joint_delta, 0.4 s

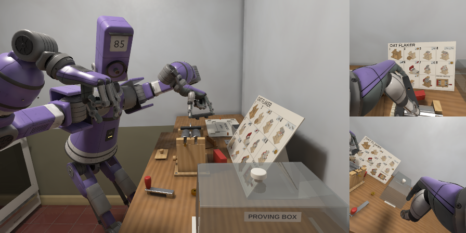R joints 113 75 -36 102 95 -86 4, 487 -340 319, 19 9 -98, 89 41 20, 17, tips 15 24 124, 15 69 125, 7 43 74, -10 40 66. L joints 140 40 -88 124 66 -103 140, 519 103 225, 38 -30 -88, -62 -78 0, 59, tips 15 4 125, 15 -96 126, 6 -45 63, -10 -44 55. Torso joints 370. Base. Camera 911 -657 437, -55 79 -25, 83 56 -6

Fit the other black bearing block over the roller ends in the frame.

R499501500500500501500499t500500500i500499500m500499499r500500500 L470425514460476616391485t500482502i501517502m500500500r500500500 B500500500
